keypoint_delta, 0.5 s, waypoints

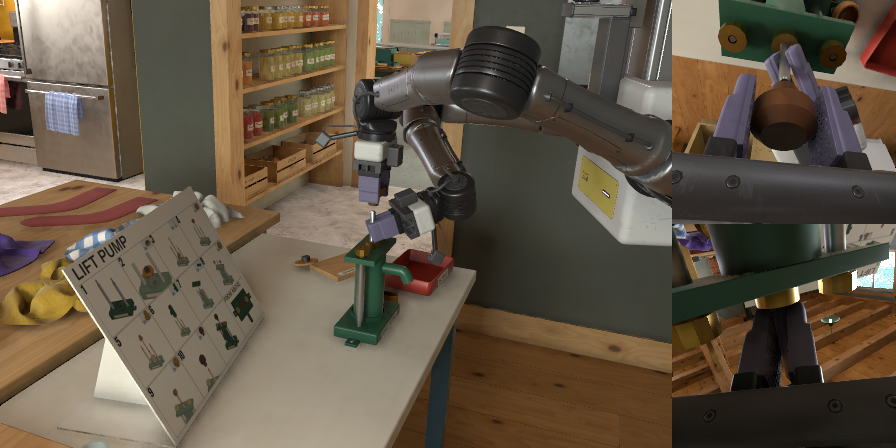R 87 423 1165, -91 35 -21, 23 0 -97, 9. L 80 349 1163, 0 100 0, 38 0 93, 41. Base. Camera 617, 1 33 94, 100 -3 0

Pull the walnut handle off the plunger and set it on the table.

R500501500494500526506500474 L500500500496499491503500509 B500500500
